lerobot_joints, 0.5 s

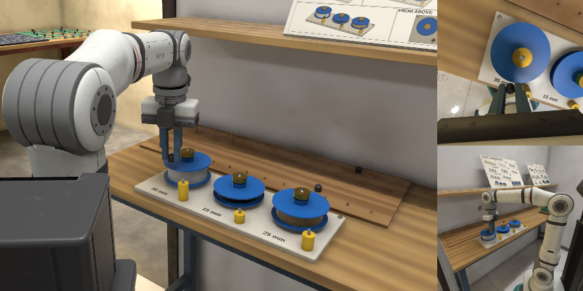R joints 17 -8 103 0 85 -3, 399 -101 88, 1 0 -100, -24 -97 0, 15. Torso joints 121. Base. Camera -397 -123 438, 92 -9 -38, -9 -100 3
{"j1.pos": 16.8, "j2.pos": -8.3, "j3.pos": 103.0, "j4.pos": 0.3, "j5.pos": 84.8, "j6.pos": -2.7, "grip.pos": 14, "t1.pos": 120.8, "forward.pos": 0.0, "left.pos": 0.0, "turn_left.pos": 0.0}

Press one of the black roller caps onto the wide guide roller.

{"j1.pos": 23.3, "j2.pos": -13.1, "j3.pos": 109.5, "j4.pos": 0.0, "j5.pos": 83.7, "j6.pos": 0.5, "grip.pos": 0, "t1.pos": 120.8, "forward.pos": 0.3, "left.pos": 0.0, "turn_left.pos": 0.0}
